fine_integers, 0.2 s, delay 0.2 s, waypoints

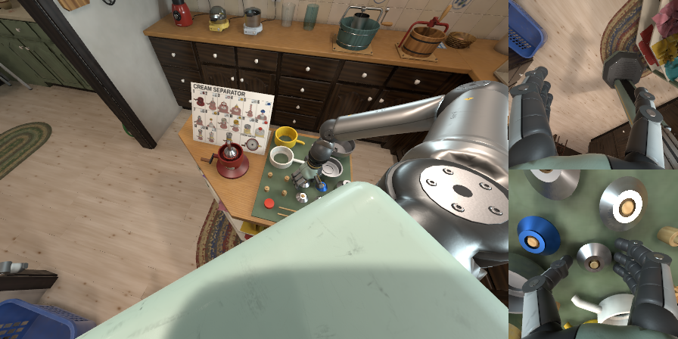R 336 -428 32, 0 1 -100, 24 97 1, 63, tips 0 -41 145, 23 40 146, 0 40 146, -23 39 147. L 348 437 365, 0 0 -100, 0 -100 0, 126, tips 0 76 145, 23 -74 147, 0 -74 147, -23 -74 147. Base. Head -29 57. Camera 114 -34 741, 47 -26 -84, -48 -88 0
33637,-42756,3248,-3763,-31125,-195,6317,0,-4111,14492,2303,3950,14611,0,3977,14650,-2303,3929,14652,34836,43733,36485,31411,5,-41,12610,0,7574,14486,2303,-7409,14653,0,-7409,14653,-2303,-7409,14653,0,0,0,-4998,10007

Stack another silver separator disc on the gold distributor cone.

33641,-42744,3272,-3769,-31149,-196,5350,0,-3611,14492,2303,3450,14611,0,3460,14650,-2303,3429,14652,34805,43818,36456,31406,4,-23,12610,0,7574,14486,2303,-7409,14653,0,-7409,14653,-2303,-7409,14653,1,12,10,-4917,10008
